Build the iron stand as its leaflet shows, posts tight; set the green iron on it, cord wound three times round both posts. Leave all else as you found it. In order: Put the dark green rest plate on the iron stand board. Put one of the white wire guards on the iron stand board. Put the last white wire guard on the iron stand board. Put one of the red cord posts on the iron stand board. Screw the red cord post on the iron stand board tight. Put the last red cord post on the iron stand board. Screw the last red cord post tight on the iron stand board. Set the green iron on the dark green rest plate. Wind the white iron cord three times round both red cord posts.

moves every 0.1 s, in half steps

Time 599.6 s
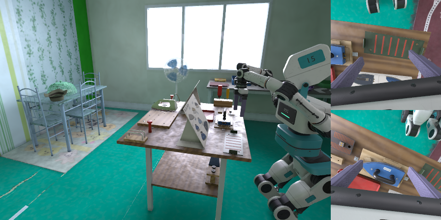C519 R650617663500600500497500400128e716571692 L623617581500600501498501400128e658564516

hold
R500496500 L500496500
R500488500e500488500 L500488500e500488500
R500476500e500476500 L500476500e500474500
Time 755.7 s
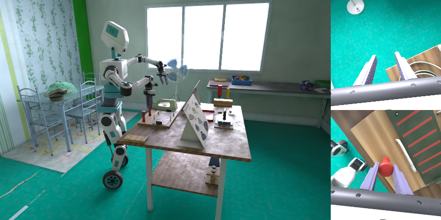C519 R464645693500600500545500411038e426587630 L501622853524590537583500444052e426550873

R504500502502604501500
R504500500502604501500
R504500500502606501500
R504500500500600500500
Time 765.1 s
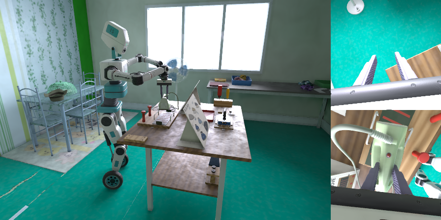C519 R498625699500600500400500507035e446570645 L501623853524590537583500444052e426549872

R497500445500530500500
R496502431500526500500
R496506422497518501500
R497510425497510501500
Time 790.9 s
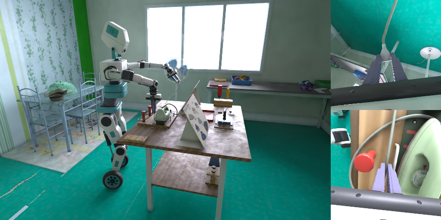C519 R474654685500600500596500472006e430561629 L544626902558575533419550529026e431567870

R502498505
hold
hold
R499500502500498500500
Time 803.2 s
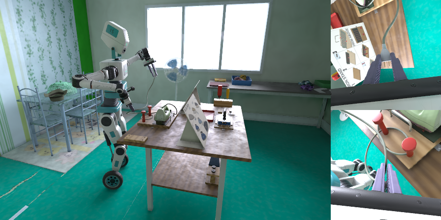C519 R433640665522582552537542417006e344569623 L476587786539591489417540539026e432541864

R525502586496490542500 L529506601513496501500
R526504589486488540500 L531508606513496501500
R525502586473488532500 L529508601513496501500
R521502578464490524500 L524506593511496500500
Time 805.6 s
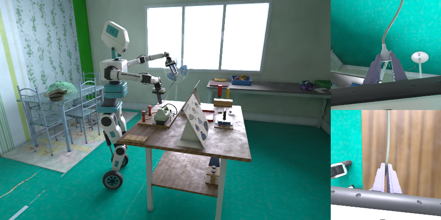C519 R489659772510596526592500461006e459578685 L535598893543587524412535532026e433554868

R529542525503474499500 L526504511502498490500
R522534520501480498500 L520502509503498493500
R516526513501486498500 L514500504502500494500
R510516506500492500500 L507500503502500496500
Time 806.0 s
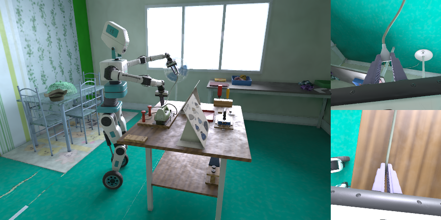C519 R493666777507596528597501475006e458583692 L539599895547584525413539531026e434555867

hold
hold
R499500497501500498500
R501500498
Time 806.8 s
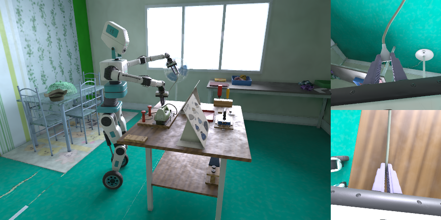C519 R494667777506596528597500477006e458584693 L540599896548584526414540531026e434555867

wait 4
R500500500500500500512
hold
hold
hold
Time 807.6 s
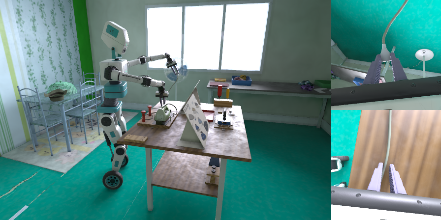C519 R494667777506596528597500477018e458584693 L540599896548584526414540531026e434555867

hold
hold
R500498500
R499488497
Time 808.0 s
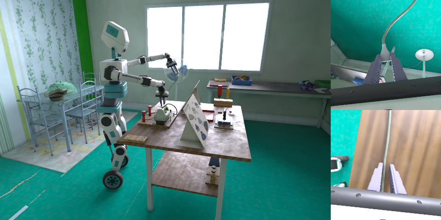C519 R494667777506596528597500477018e458584693 L540599896548584526414540531026e434555867

R499474493
R496452488
R494432482
R492422473
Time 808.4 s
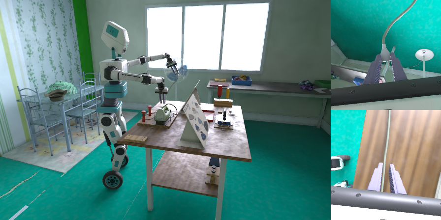C519 R494657775507596528597500477018e459578688 L540599896548584526414540531026e434555867

R490422461497498501500
R488428445495496502500
R484438430492496503500
R480456413490496504500
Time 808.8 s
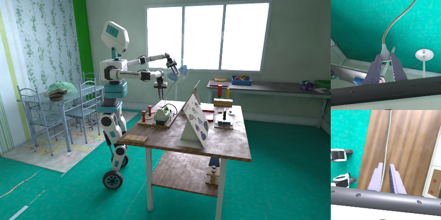C519 R491641763506597525598500479018e459569676 L540599896548584526414540531026e434555867

R477470399488496504500e484466430 Le500498500
R476482388486496503500
R475486383485494505500
R474490381482494506500
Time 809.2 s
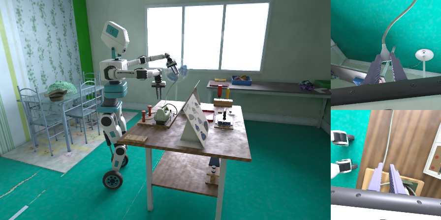C519 R485635736503599515598499483018e454563659 L540599896548584526414540531026e434555867

R474490381483494504500
R474492381485494505500
R473494383485496505500
R472498386488496504500
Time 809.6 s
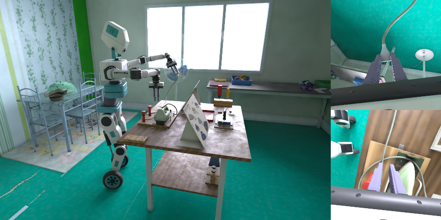C519 R480634713501600505599499486018e444561643 L540599896548584526414540531026e434555867

R472504391490496502500e444494437
R474508398
R476510403495500502500
R474514411
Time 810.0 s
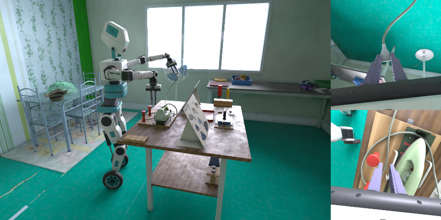C519 R474635688500600501599500487018e430561629 L540599896548584526414540531026e434555867

R476514423
R484510445
R492504468
R497502486 L502500501
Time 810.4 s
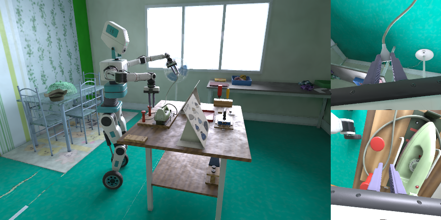C519 R470637678500600500599500487018e420563623 L540599896548584526414540531026e434555867

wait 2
R500500500
hold
R500502496500504500500
R499506491500508500500
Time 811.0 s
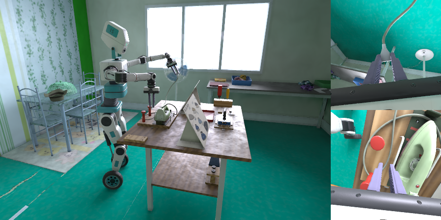C519 R470637677500600500599500486018e420563622 L540599896548584526414540531026e434555866

R497512486500514500500
R497516481500518500500
R498518480500522500500
R498518480500524500500
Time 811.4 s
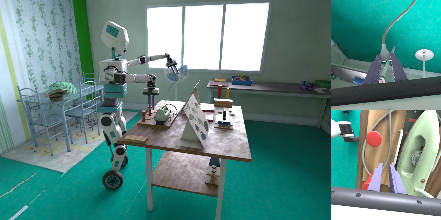C519 R470640673500600500596500473018e417564621 L540599896548584526414540531026e434555866

R498518480500522500500 L500500500
R498520480500522500500
R498520480500520500500
R497520481500518500500
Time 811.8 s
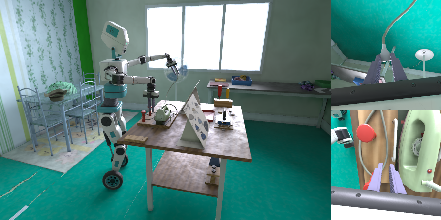C519 R469645669499600500590501457018e414566620 L540599896548584526414540531026e434555867

R498528488500512500500
R499536493500506500500
R501540498e504500500
R500540500e507500503
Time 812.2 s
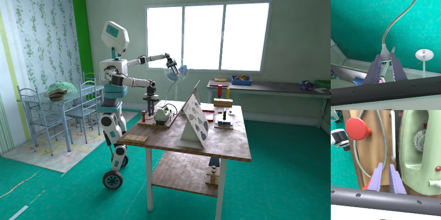C519 R469652667499600500588501452018e414567619 L540599895548584526414540531026e434555867

R500538500e506508502
R498540499
R500534500
R500524500501502498481
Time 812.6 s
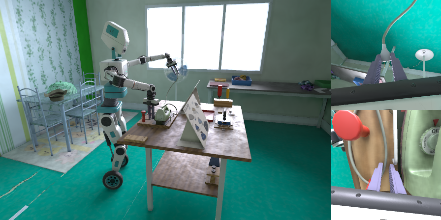C519 R469661667499600500588501452018e416569620 L540599895548584526414540531026e434555866

R500514500
hold
hold
R503498499
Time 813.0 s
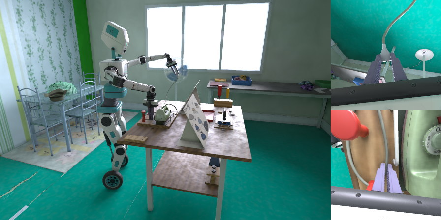C519 R469662667500600500587500451007e416569620 L540599895548584526414540531026e434555866

R501498492 L500502496
R499496482 L498502490499500502500
R495494465503500499500 L495504487498500506500
R490492452503502499500 L493504480498502506500
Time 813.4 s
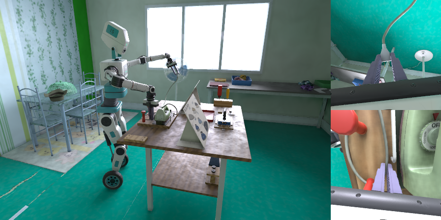C519 R469661665501600502587500452007e412569619 L539599894547585525413539531026e435555866

R483494443503504499500 L492502477498502504500
R477494441502504501500 L490502478498502504500
R472496443504512502500 L490504478496502505500
R468498443506522500500 L491504479496502505500
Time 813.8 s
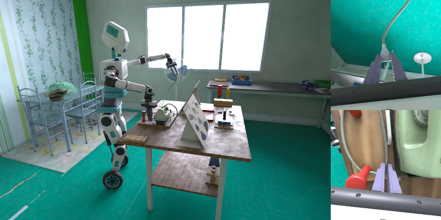C519 R467659653505600506585499447007e401569615 L538601889544587522412536531026e434555867

R463498443505532498500 L492504477498502506500
R462500445504540495500 L492504477498502504500
R460502451505542493500 L495504476498502504500
R460500461505542493500 L492506477498500506500
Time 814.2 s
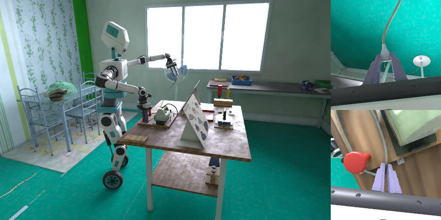C519 R459659643511599510566500425007e385568613 L536602884542589520412534532026e434555866

R453498474504542495500 L492506477498500506500
R445500481504542495500 L493506480498502506500
R445500492502536496500 L493506480496502505500
R449500502501528498500 L493504482
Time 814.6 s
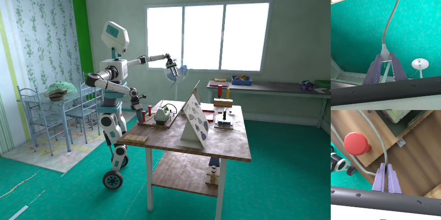C519 R449659639518598508541500409007e369566614 L534603879538591517411531532026e435555866

R453502508500524500500e453498508 L495504485498502504500
R455504509501520503500e459502509 L496504490
R464502509504514506500 L498502490499500502500
R475502507506508507500 L496502494499500502500
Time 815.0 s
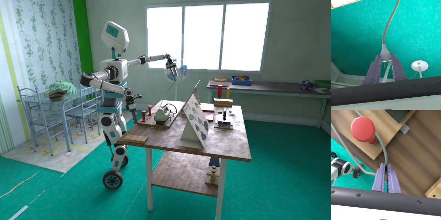C519 R439659641518598507526502403007e360565616 L534604877536592516410530532026e435555866

R488502504505504504500
hold
L500498500
hold
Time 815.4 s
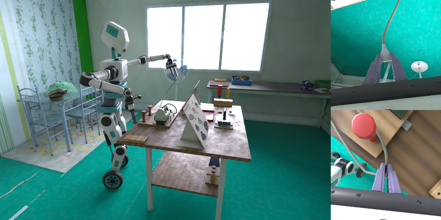C519 R438660642516598509524505403007e360565616 L533604876536592515410530532026e435555866

R501498498497498501500
R509498495493492501500 L503498503503500499500
R522496490490486502500 L503498508
R538494486491478505500 L504496512502500496500
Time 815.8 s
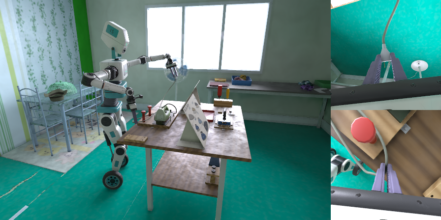C519 R440659641515599505529501404007e363565615 L534604877536592516410530532026e435555865

R549494486494470510500 L506494516502498494500
R555496488495464507500 L507494518504498495500
R553498492498462504500 L507494518504498495500
R555500504499458502500 L507494520504498495500
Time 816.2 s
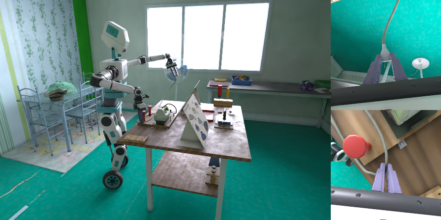C519 R453658638508600506556500417007e378567613 L535603881540590518411533532026e435555866

R556504517498454499500 L507492525504498495500
R549506529498454499500 L509492525504500495500
R537508537500458500500 L511492526503498493500
R529510545501464498500 L511490526505498493500
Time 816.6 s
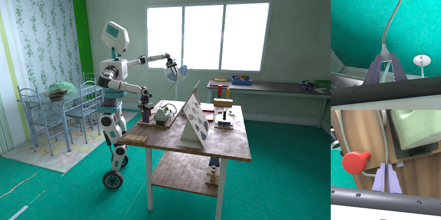C519 R463660645505600507580500440007e392568613 L537601887543588521412536531026e435555866

R526512552501468498500 L510490528505498493500
R521510554500470500500 L510490528505498493500
R514506554500472500500e544496508 L511492531506498492500
R509502551500476500500e537498511 L511492531506496490500
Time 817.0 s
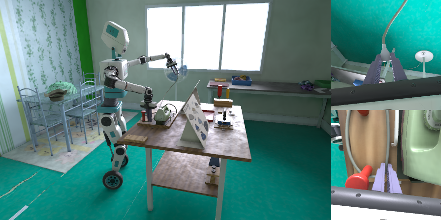C519 R467662657504600508591500459007e402569615 L540599893548584525414539531026e434555866

R505500550500478500500e531502509 L511490531506496490500
R503504545502484501500e530504511 L511490526505496489500
R506500542503492499500e523502507 L510492524505496489500
R509498541503496499500e523500507 L509494519504496491500
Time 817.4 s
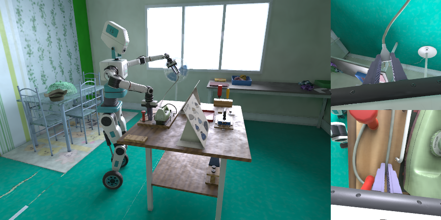C519 R467662665502600508595501468007e409569617 L542597898553580529416545530026e433556868

R510498539501496498500 L507496518503498493500
R512498533 L507496514503498493500
R513496527 L504498510
R511496520
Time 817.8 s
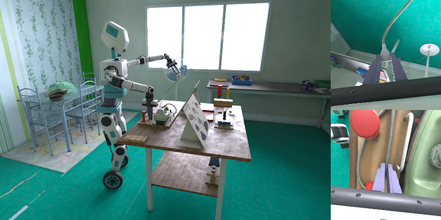C519 R468662670501600507595501470007e413570619 L543596901556577531417548530026e432556869

hold
hold
hold
R500500500500500500500
hold
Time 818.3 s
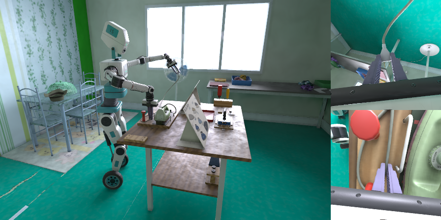C519 R468663671502600507596501470007e414570619 L543596901556577531417548530026e432556869

hold
hold
R500500500500500500500
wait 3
R500500500500500500511
hold
hold
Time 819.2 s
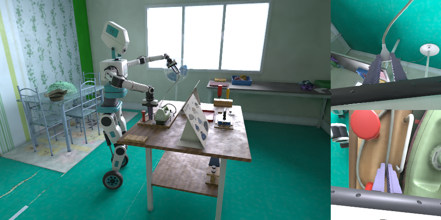C519 R468663671502600507596501471007e414570619 L543596901556577531417548530026e432556869

hold
hold
hold
hold
R501490503503502499500
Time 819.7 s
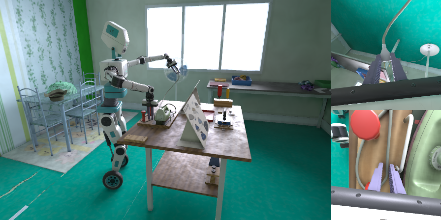C519 R468663671502600507596501471018e414570619 L543596901556577531417548530026e432556869

R504474506505502498500
R504452506
R501432503
R500420500
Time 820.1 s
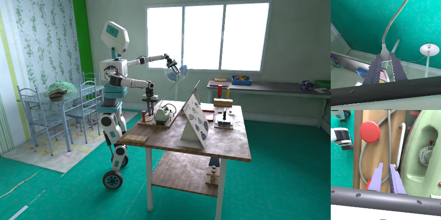C519 R469650672503600509595500470018e411568618 L543596901556577531417548530026e432556869

R498418499500500500516
R501424507
R505436519499500502500
R511456537
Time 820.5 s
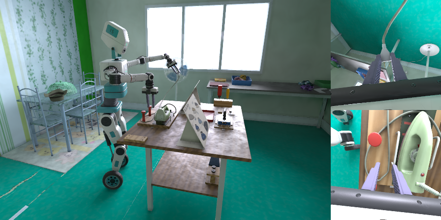C519 R469635675503600509595500470034e410564618 L543596901556577531417548530026e432556869

R518476555e551480524
R524490577e570480536
R530494599e587486552
R533496613
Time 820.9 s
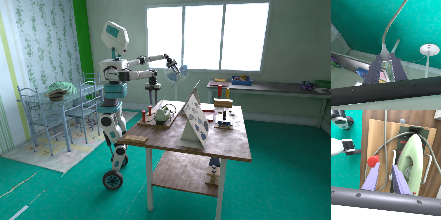C519 R475632693502600509595501470034e425561626 L543596901556577531417548530026e432556869

R532500620
R527504622
R524506623503500497500
R521510621
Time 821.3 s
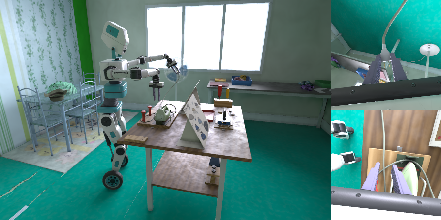C519 R480633717502600509595500470034e445560644 L543596901556577531417548530026e432556869

R518514623503502497500e558502594
R515518625505502498500e550506597
R514520623e542508602
R514520623503500497500
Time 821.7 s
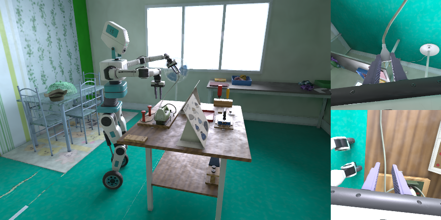C519 R484637748503599511595500469034e456561667 L543597901556577531417548530026e432556869

R514520623503500497500
R514518623506502496500
R514520623
R513518614505500498500
